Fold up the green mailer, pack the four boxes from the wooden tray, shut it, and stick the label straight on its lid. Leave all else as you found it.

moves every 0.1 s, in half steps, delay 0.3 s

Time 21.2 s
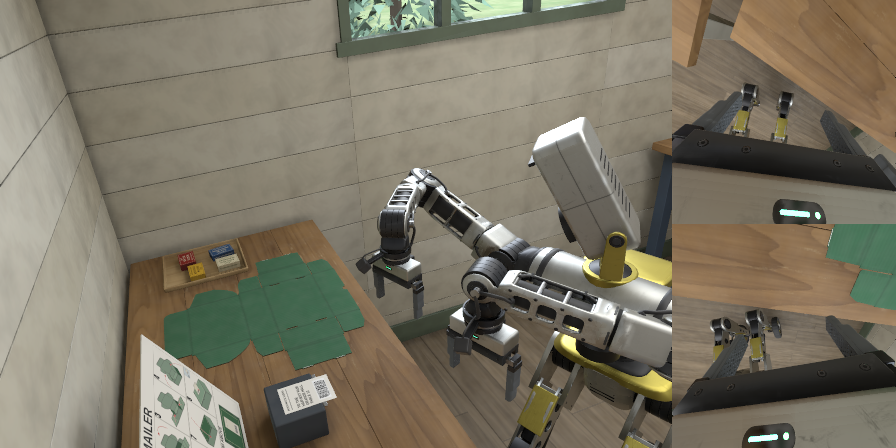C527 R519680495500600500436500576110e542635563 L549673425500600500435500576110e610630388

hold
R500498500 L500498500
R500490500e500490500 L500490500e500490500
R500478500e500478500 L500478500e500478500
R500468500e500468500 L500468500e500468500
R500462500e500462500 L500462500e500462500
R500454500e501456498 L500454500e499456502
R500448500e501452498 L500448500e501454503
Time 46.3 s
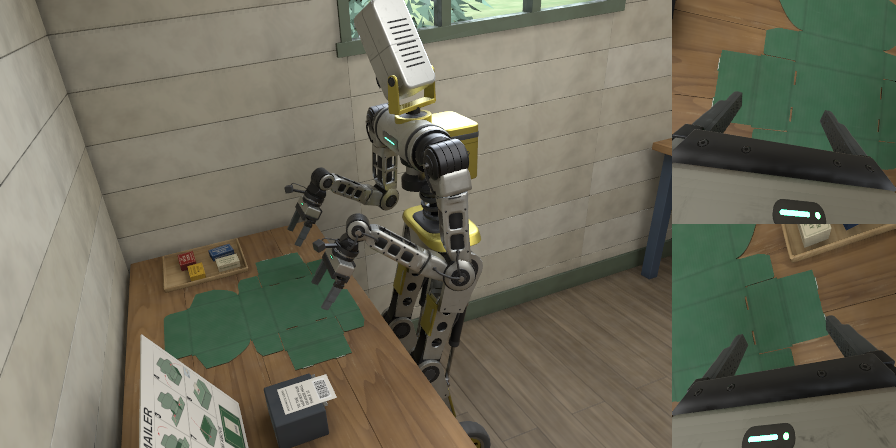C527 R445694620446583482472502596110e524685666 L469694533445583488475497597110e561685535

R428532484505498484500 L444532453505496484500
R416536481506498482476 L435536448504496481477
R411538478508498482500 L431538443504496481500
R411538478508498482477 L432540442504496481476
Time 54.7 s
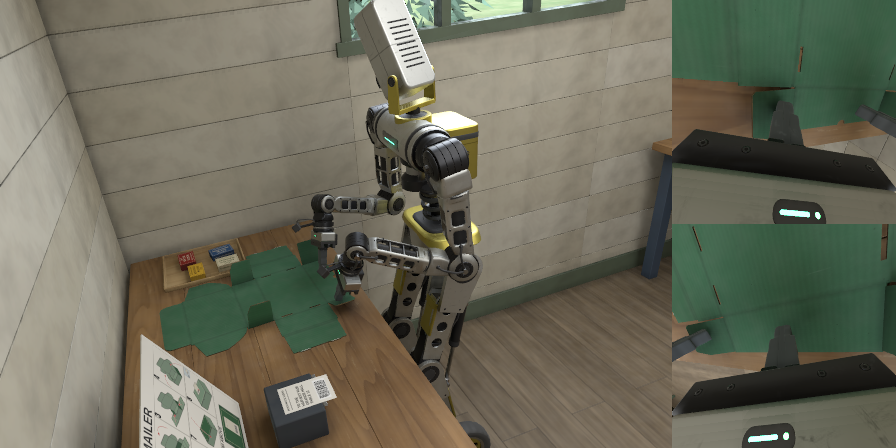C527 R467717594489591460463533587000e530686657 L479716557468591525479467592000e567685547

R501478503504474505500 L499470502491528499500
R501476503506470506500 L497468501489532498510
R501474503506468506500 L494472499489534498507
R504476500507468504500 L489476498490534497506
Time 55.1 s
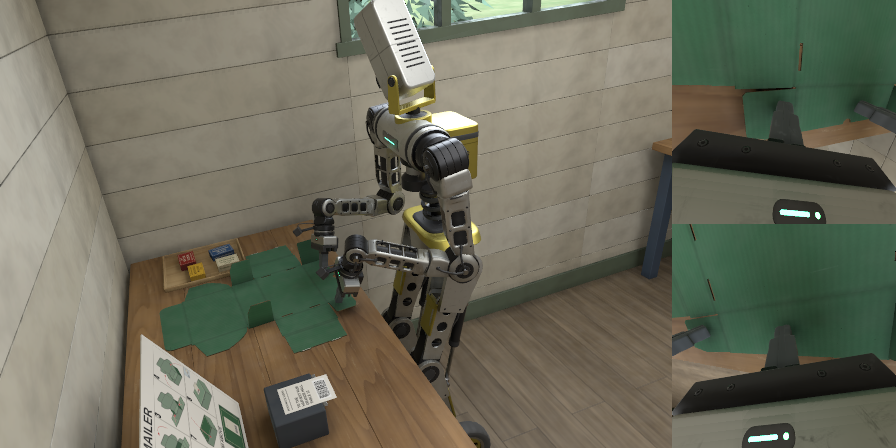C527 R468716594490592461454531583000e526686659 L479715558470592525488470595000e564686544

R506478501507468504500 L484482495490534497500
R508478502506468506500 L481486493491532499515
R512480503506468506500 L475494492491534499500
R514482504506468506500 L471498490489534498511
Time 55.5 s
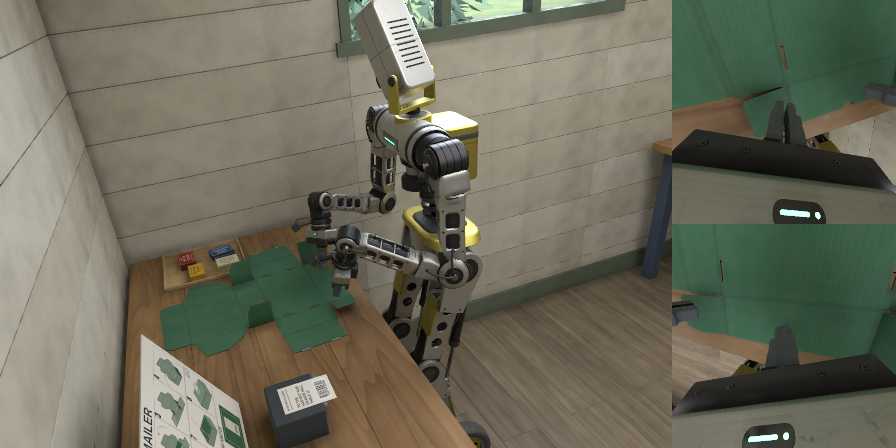C527 R468711594496593464434524571000e519685660 L478709558478594525512478597012e555685537

R513484501506468506500 L468502488489534498500
R518486501507468504500 L466502487489534498510
R521488500507468504500 L465502489489532498500
R521488503506468506500 L465504489489532498511
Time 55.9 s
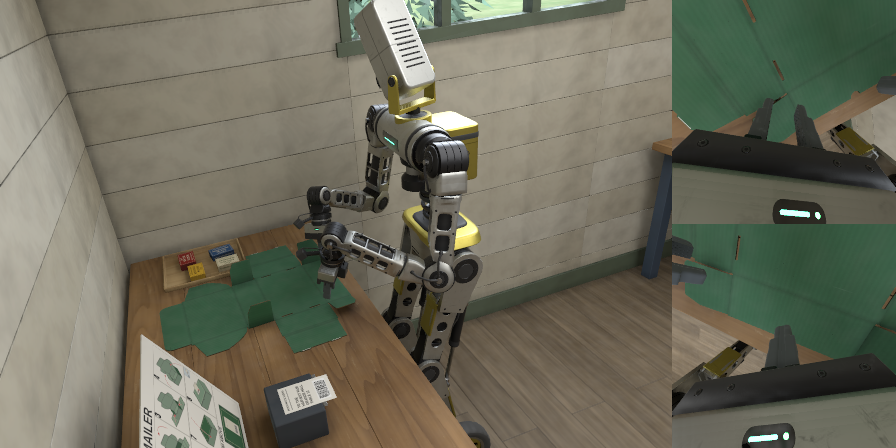C527 R471706595500595467417518553000e513684663 L472708556485596522536485592032e544683531

R524490503506468506500e476492514 L466504487489534498500
R525494501506468506500e466488519 L466504487491534499511
R524498498506468506500e459484522 L467506490491532499500
R523502497506468506500e459482518 L468508491489532498511
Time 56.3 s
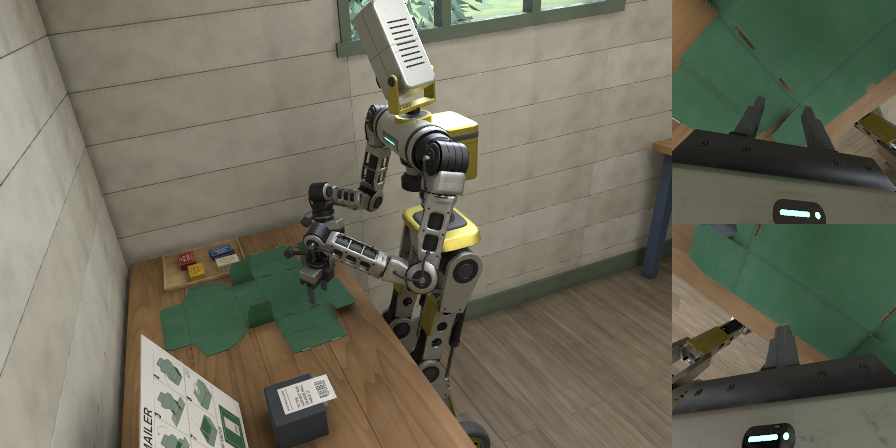C527 R475704595503596472406512533000e509683665 L464709553492598517558491581053e533679527

R524508495506468506500e461482514 L470510492489534498500
R523516493507468504500e464484509 L473514495491534499511
R521528487507468504500e477490500 L476520497490534501500
R520540482506468506500 L477524500488534500512
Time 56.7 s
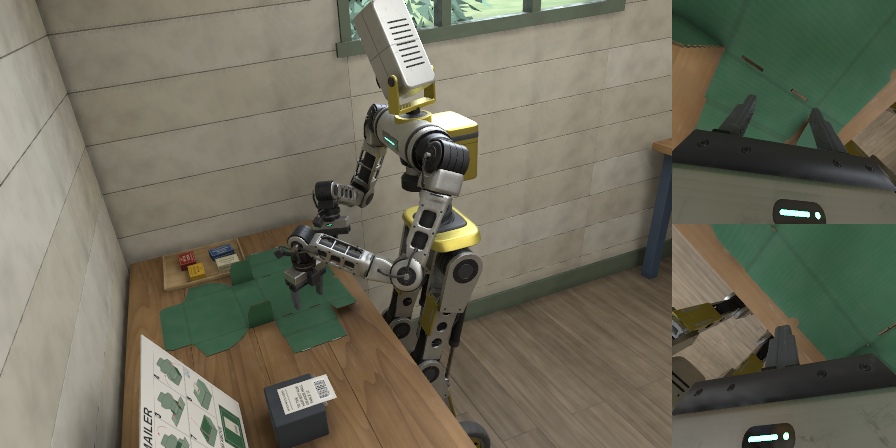C527 R481704595504598478401506509000e500680669 L457710551497599511577495564075e525675524

R519548479506468506500 L478528501489532498500
R519548479506470506500 L483532502491530499500
R516540481504476505500 L490538501495520501500
R511528485502482504500 L497542501
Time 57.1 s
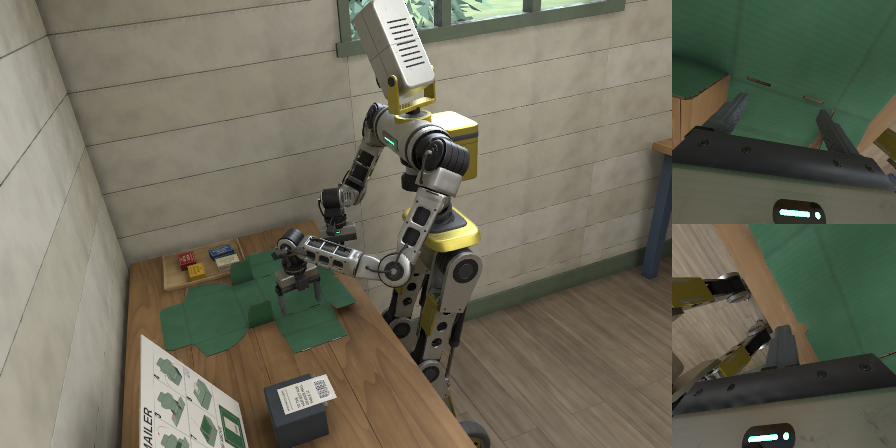C527 R485711592505599485401502485000e497678667 L452715550499600504591499542098e519671525

R507516492502490501500 L502530501500500500500
hold
hold
hold
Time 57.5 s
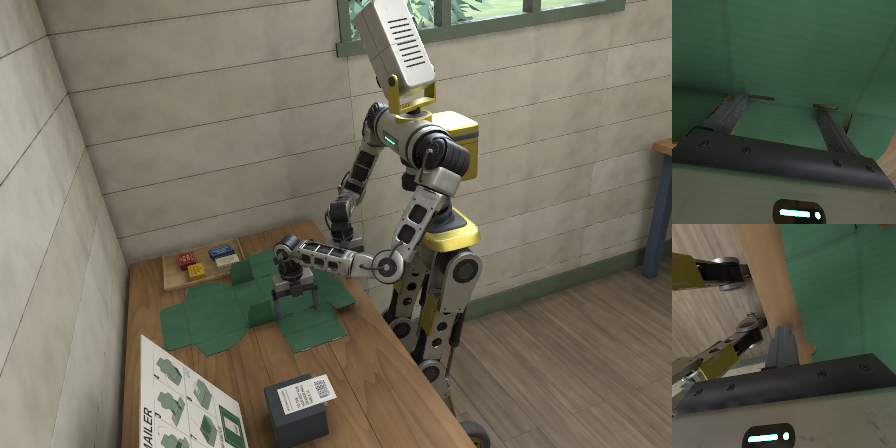C527 R489718588504599488405500469000e496678664 L450720551500600500595500531098e517670525

L502532501
hold
R496500500
R494500499
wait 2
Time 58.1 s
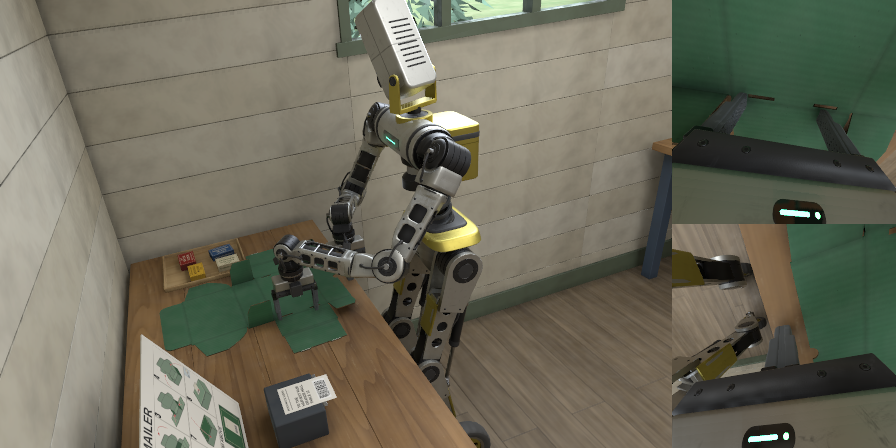C527 R489719588504599488405500468000e496678665 L450720551500600500595500531098e517670525

hold
R500492507498510499500 L502524501
R505482515496520495500 L503516499
R509476524494526494500 L506516490500500500500
R509474528494532494500 L509516477500502500500
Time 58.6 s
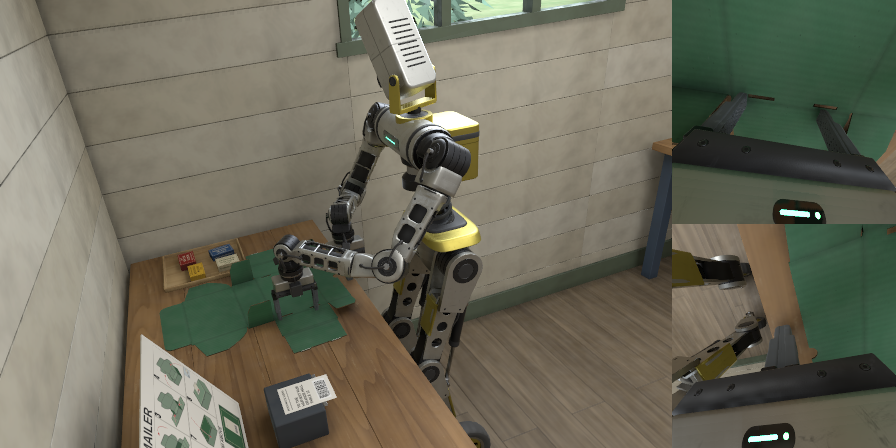C527 R489718588504599488405500469000e497679665 L450720551500600500595500531098e517670525

R507476532494536494500 L513516461498504499500
R501480533494536494500 L518516450498504499500
R495484536492534493500 L520516447498504499500
R491490539492534493500 L519516448498504499500
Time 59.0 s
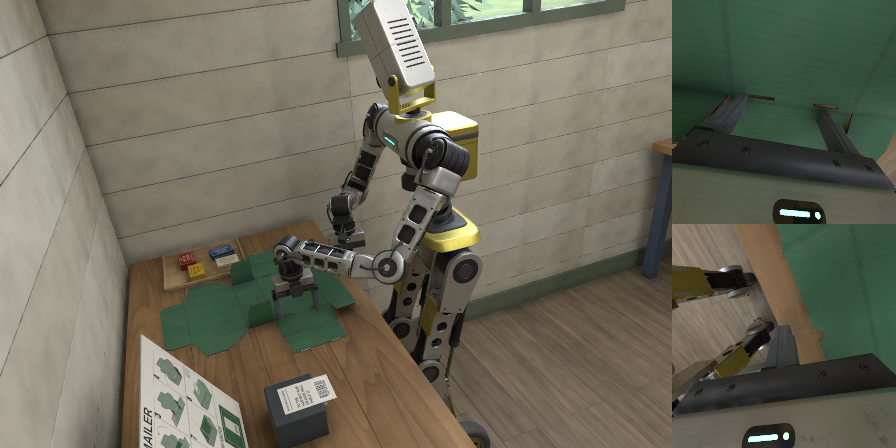C527 R490713594505598483400503491000e502679672 L450720549500600501596500530098e519671523

R487492541493536491500 L515516458498504499500
R485494542495536493500 L514516464
R482496543494534494500 L511520477
R481498544492534493500 L509524484497500498500
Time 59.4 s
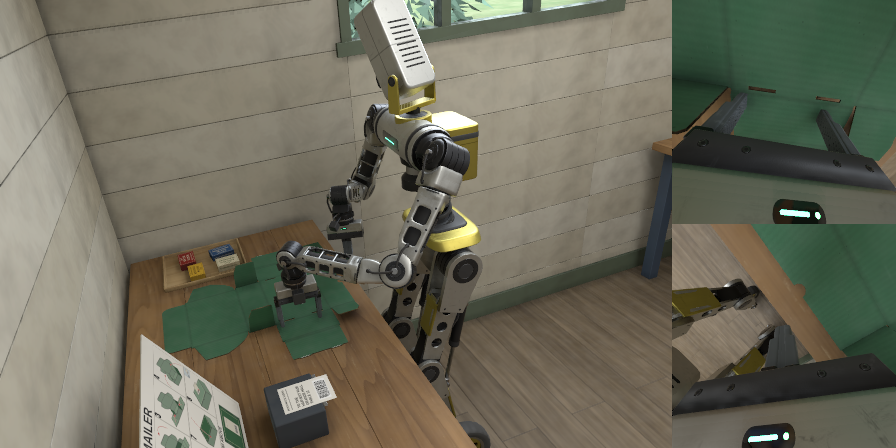C527 R489710602504597476402508517000e508678682 L453720540500600502597500526098e522670517

R481498544492536493500
R480496542494536494500
R480496542494534494500
R479498543494534494500
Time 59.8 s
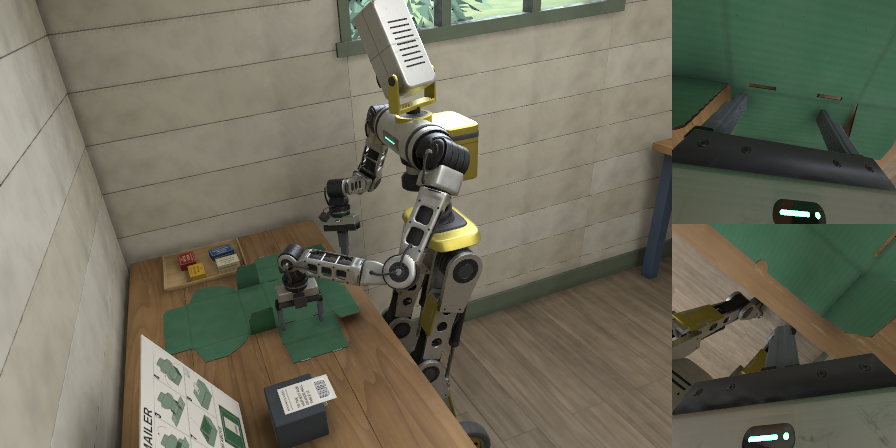C527 R486709612502595470410515542000e514674693 L454720538500600501597500525097e523670516

R477496540492536493500
R473496535492536493500e530488520
R464498525495536493500e520498505
R453498512495534493500e503508490
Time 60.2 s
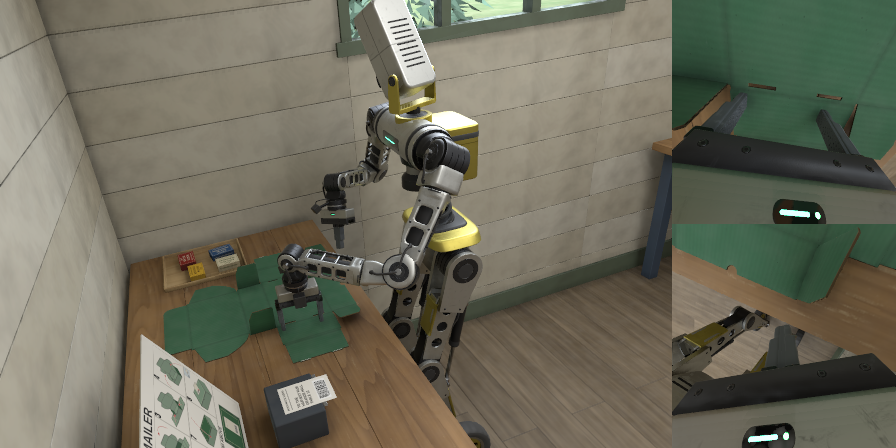C527 R481708622498594465425521563000e521669701 L454720538500600501597500525097e523670516

R433498491494534494500
R418500473494532494500
R426500468496526495500
R446500473497518498500
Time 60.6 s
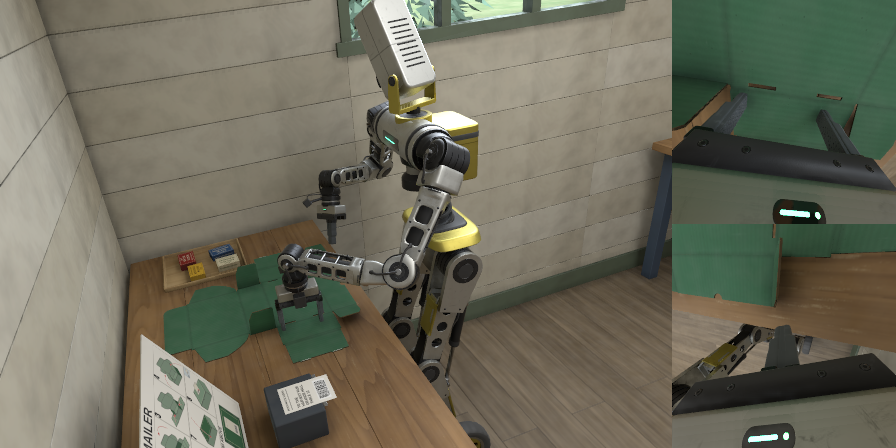C527 R473707626493592462446529579000e522671699 L454720538500600501597500525097e523670516

R470500485498510499500
hold
hold
hold
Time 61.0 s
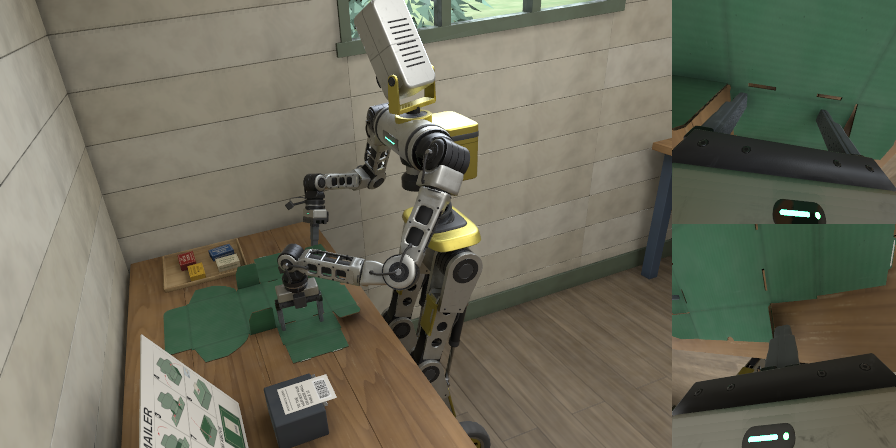C527 R459707621489591460461533586000e514675691 L454720538500600501597500525097e523670516

R499500497
hold
R500500496
hold
hold
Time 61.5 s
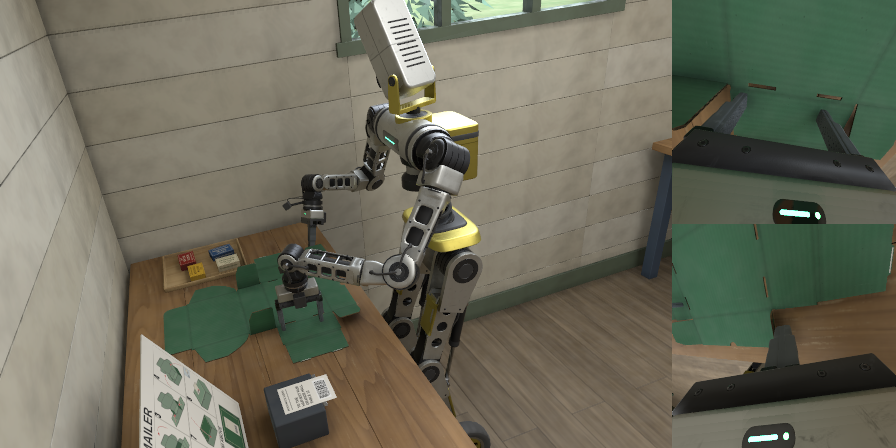C527 R458707620489591460462533586000e514675691 L454720538500600501597500525097e523670516

hold
R499496486
R501492470
R506496457500498500500
R514504448
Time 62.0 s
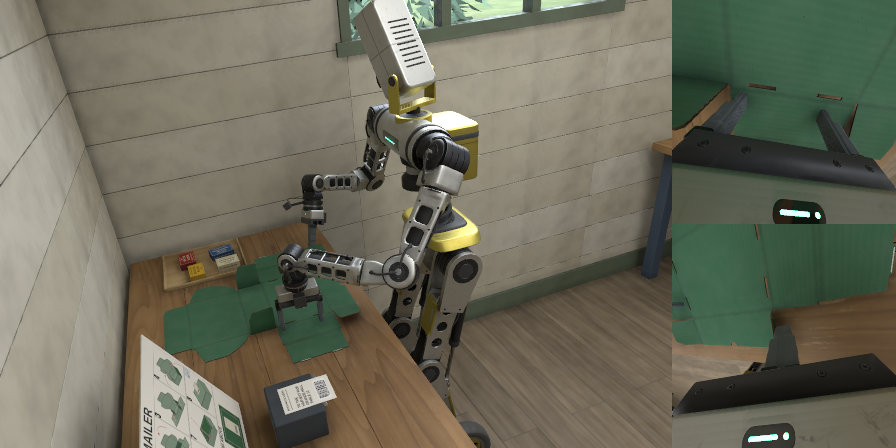C527 R459706620489591460462533586000e514676690 L454720538500600501597500525097e523670516

R516512445
R515518446
R514528453
R513536459
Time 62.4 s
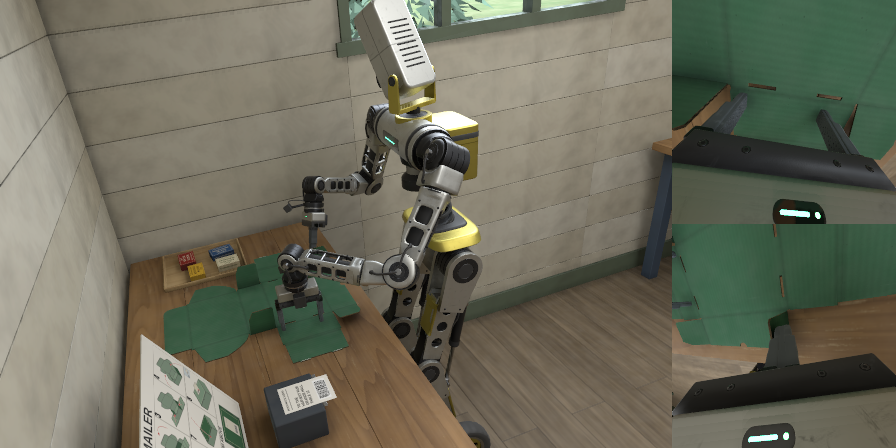C527 R461706610489591460461533586000e512679683 L454720538500600501597500525097e523670516

R511540469
R509540477 L509522489498498499497
R504536486 L508512491500492500500
R501528494 L508500491503482499491
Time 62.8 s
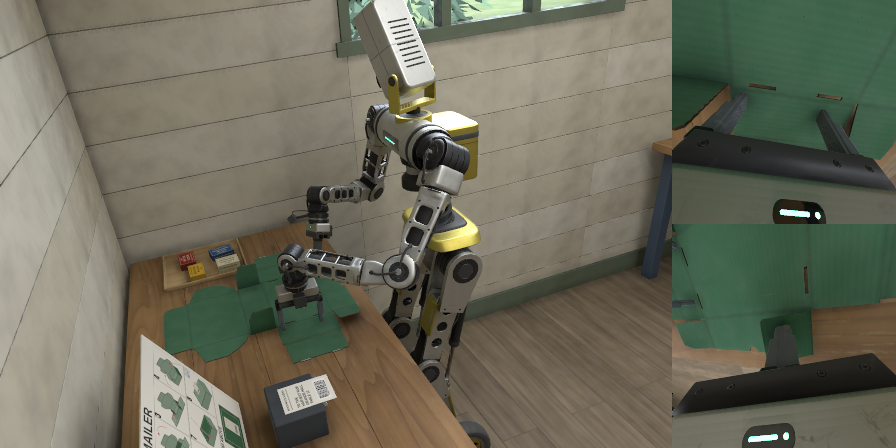C527 R464712601489591460461533586000e514681677 L454720538500600501597500525097e523670516

R501518498 L506484494507472500500
L504468500509466501487
L510464499509466501500
L516470493511466502481
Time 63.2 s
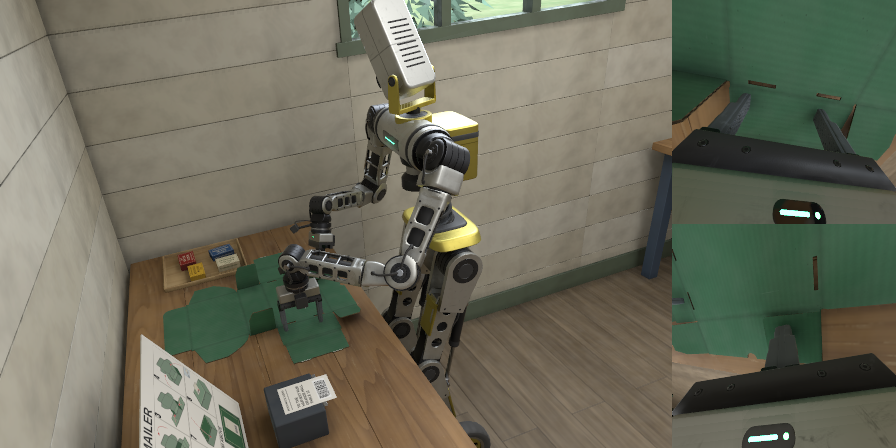C527 R465717598488591459461533586000e515682676 L455719536500600503594499533088e525671516

L520476489511466502500e530514501
L526480487512466500477
L531484486510466499500
L534488481509466501482
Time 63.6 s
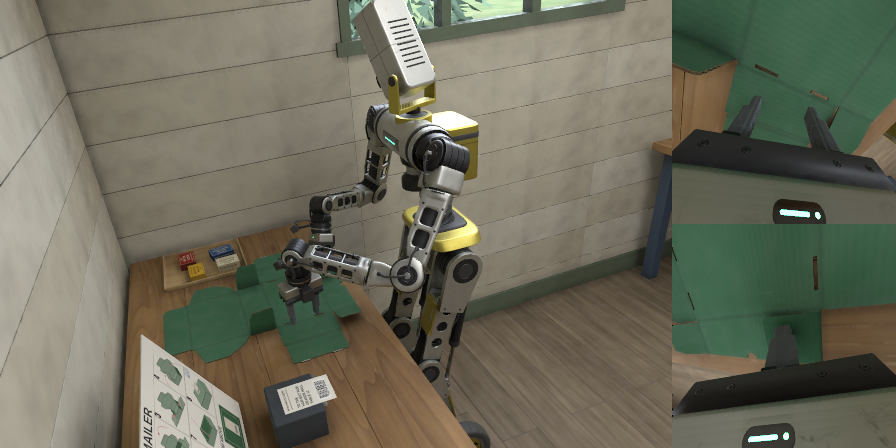C527 R465717598488591459461534586000e515682676 L458712536496599510583497556056e530673515

L536492482509466501500
L534494485511466502492
L532496489512466500500
L534498490512466500495
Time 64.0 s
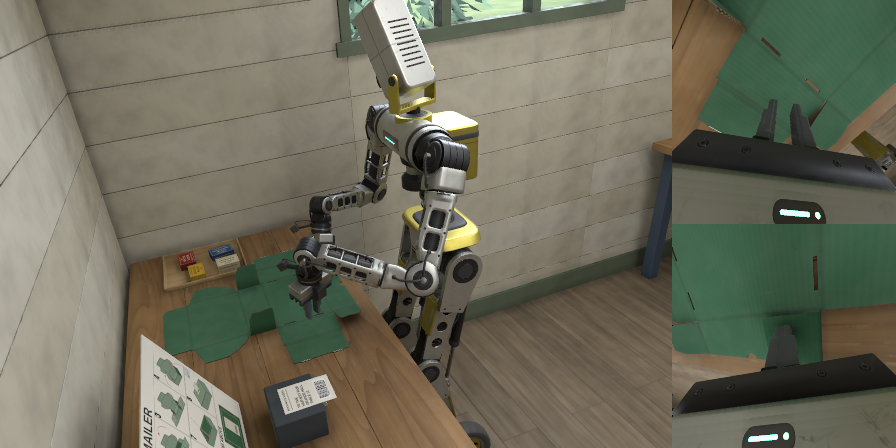C527 R465717598488591459461534586000e515682676 L465708532492598516565493575015e539676515

L535502492509466501500
R502518501 L533504496509466501500
L532506498512466500500
L532508498512466500500
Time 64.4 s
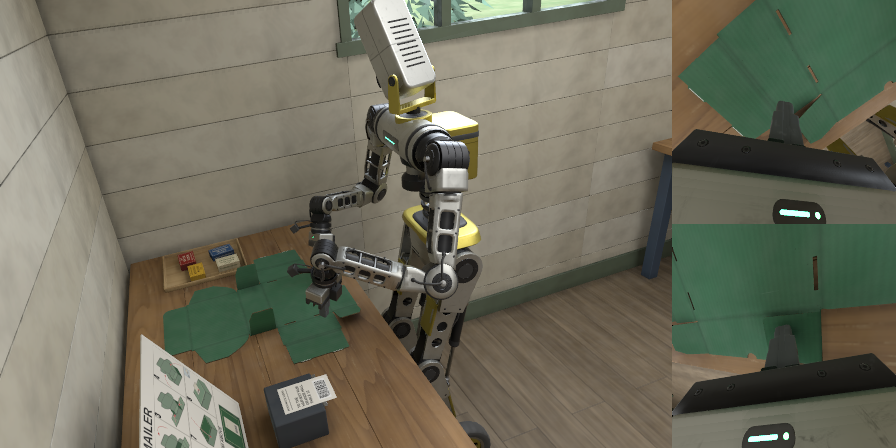C527 R465717598488591459461534586000e515682676 L473707530486597522544486589000e550678516

L532510500509466501500
L532510500509466501500
L528512500511466502500
L525514501511466502500
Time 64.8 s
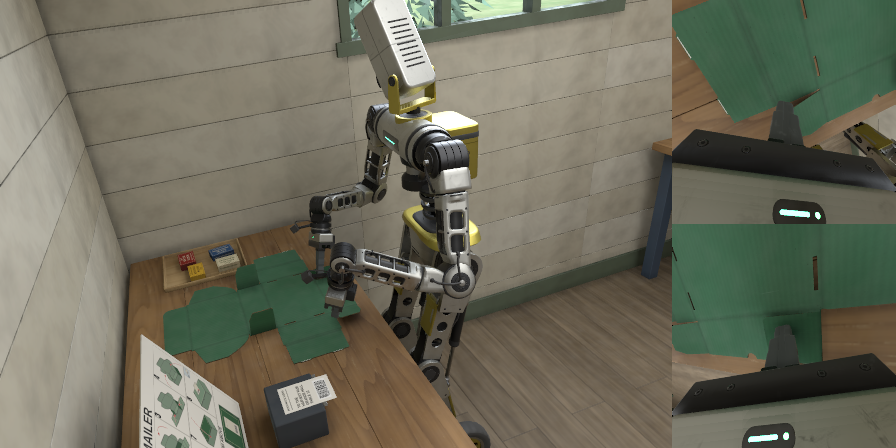C527 R465717598488591459461534586000e515682676 L480708529480595525520479596000e561681521

L521520503512466500500e539508544
L517524503510468499500
L509526505507474500500
L502522504504480500500
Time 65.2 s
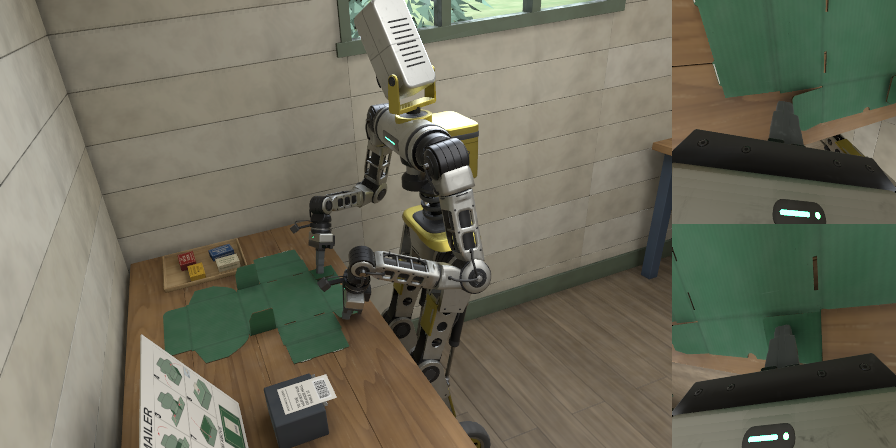C527 R465717598488591459461534586000e515682676 L486711530472592526495472596000e570682528

L500514504
hold
L498502499500500500500
hold
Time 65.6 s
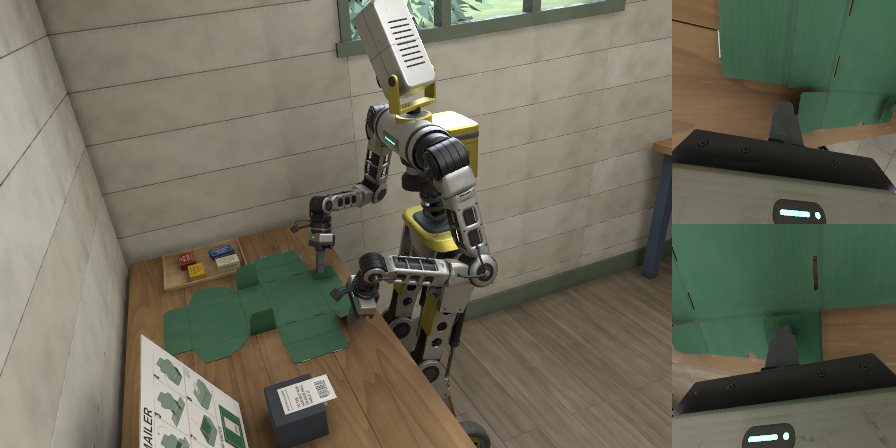C527 R465717598488590459461534586000e515682676 L488716531467591525478467592000e574683534

L499500502
L495502513
L489500523
L488488525
L489474523
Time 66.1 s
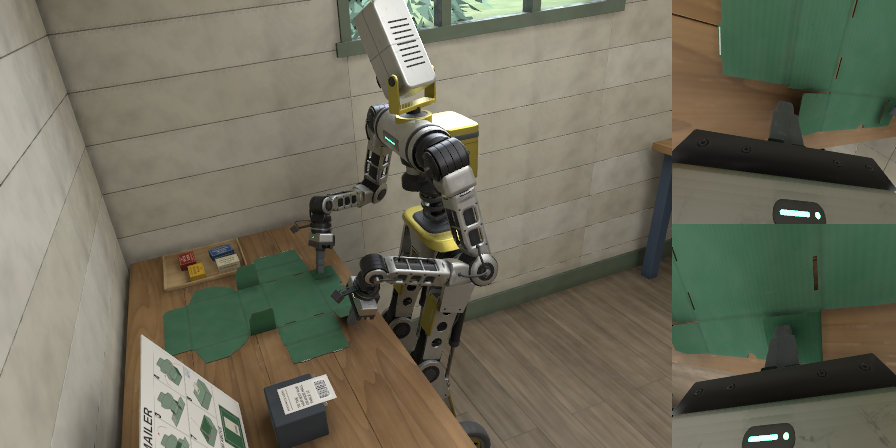C527 R465717598488591459461534586000e515682676 L488716531467591525477467592000e574683535

L487466534
L485464538
L485466542
L483472545
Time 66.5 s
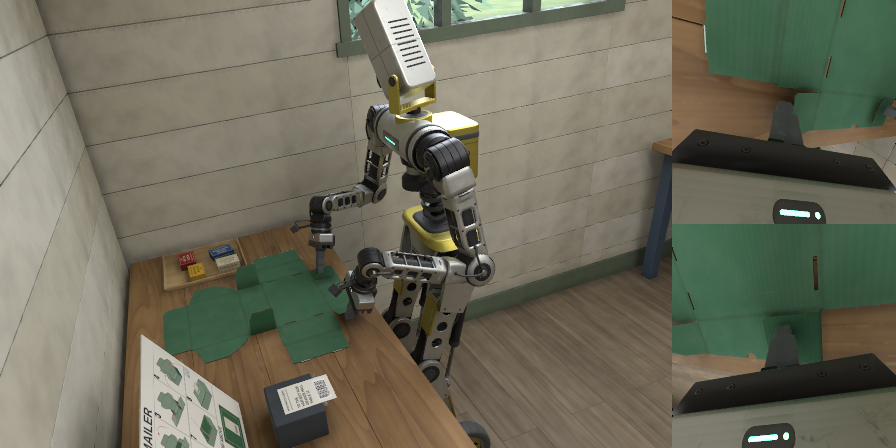C527 R465717598488591459461534586000e515682676 L486712536467591525477467592000e571684536

L482486550
L480500553
L481512552
L482520550
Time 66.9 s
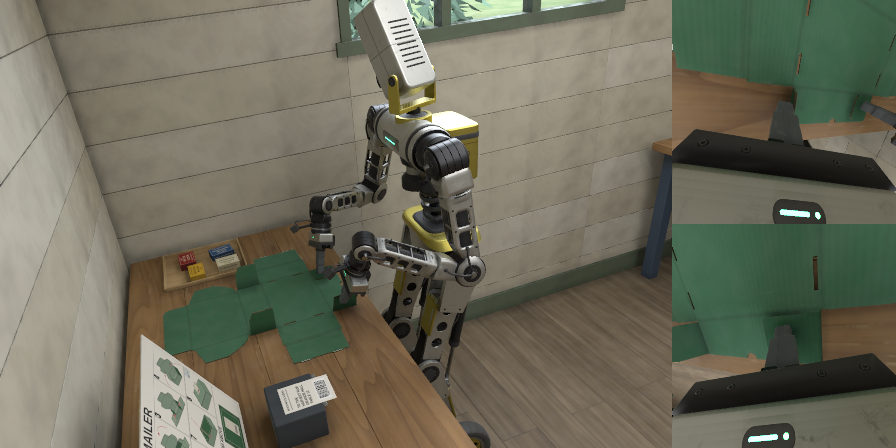C527 R465717598488590459461534586000e515682676 L483705546467591525477467592000e566685540

L484528544
L485534538
L490540529
L492540521
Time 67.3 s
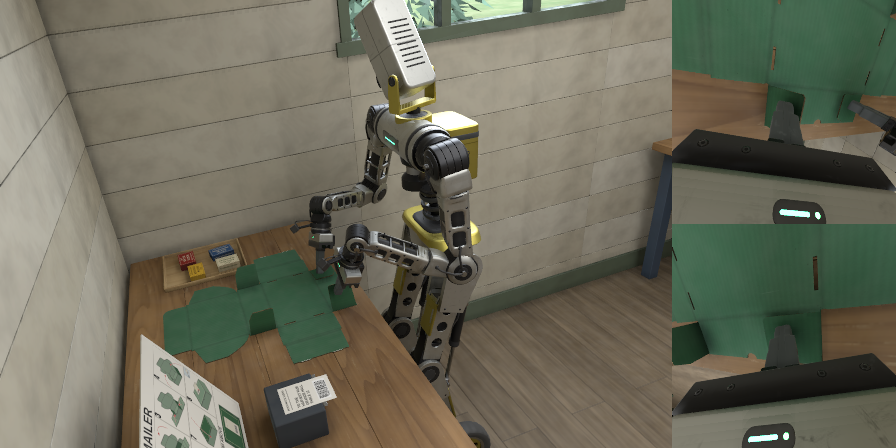C527 R465717598488591459461534586000e515682676 L479708557467591525477467592000e564686545

L496532511
L497520505
R502510501504490500500 L501502503498510499500e496500500
R502502501506480501500 L501486503494520499500
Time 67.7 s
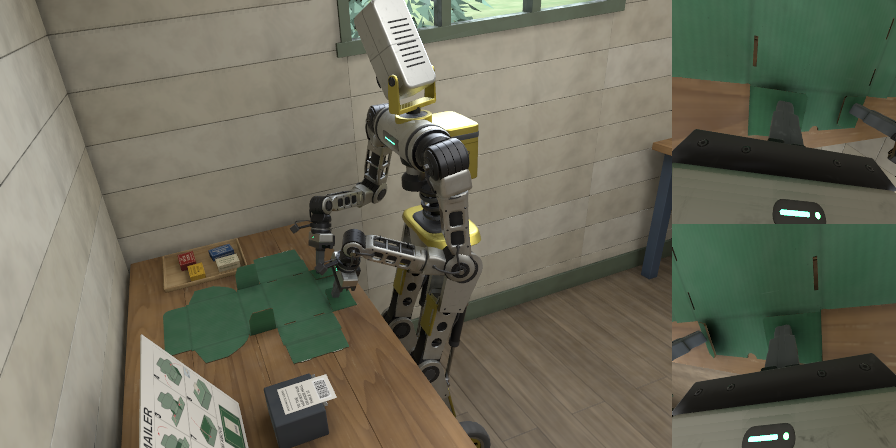C527 R465717598488590459461534586000e515682676 L477716562467591525477467592000e565686548

R503492502507474504500 L499474502492528498500
R502480504506470506500 L497468501491532499510
R502474504506468506500 L493470500489534498507
R503476502506468506500 L489476498489534498500
